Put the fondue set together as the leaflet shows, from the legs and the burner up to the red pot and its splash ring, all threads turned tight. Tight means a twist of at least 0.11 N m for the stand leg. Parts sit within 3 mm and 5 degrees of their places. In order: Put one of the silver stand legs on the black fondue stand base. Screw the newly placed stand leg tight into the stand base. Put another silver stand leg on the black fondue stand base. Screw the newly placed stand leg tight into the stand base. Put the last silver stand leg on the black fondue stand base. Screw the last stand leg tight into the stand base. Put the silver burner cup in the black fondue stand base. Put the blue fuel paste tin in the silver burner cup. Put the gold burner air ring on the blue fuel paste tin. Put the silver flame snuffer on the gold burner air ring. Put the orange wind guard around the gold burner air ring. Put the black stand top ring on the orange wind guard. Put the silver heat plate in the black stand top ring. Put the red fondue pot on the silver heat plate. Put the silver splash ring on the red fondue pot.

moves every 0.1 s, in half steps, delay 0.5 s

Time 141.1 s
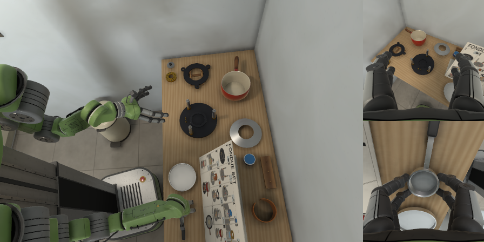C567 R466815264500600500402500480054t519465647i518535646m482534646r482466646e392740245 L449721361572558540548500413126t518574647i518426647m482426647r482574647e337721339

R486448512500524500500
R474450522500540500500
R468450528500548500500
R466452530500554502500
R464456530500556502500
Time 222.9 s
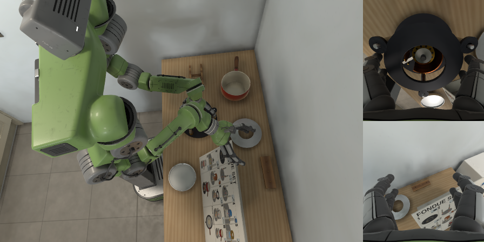C567 R535732316576557469462501407121t518432647i518569646m482568647r482432647e426727301 L488794383500600499589500454126t519588638i518412638m482412638r482587638e415734405

R430588526500508502500 L540428572520506490500
R428588522502510502500 L542432574520506488500
R426588514502514502500 L546442580522506488500
R424586506502516504500 L550454584524506486500
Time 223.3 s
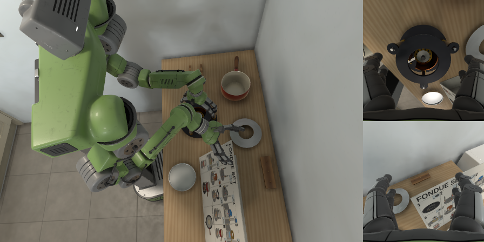C567 R524745321575557467460500408126t518426646i518574646m482574646r482426647e421728294 L491781389502600504588500452126t519588638i518412638m482412638r482588638e416730405

R422584496502520504500 L554474588524508484500
R420582484502524504500 L558494590526508484500
R418576472502526506500 L555512590526508482500
R418572462502526506500 L553522590526508480500
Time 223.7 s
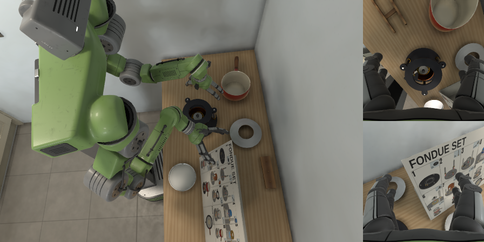C567 R509765326572558463454501411126t518426646i518574646m482574646r482426647e424729284 L500765405511598517586500448126t519588638i518412638m482412638r482588638e420725404

R420566452502526506500 L551532590526510480500
R420562444502524506500 L550538588528510480500
R426556442502522504500 L544540580526508480500
R434548446502520504500 L536538570522508480500
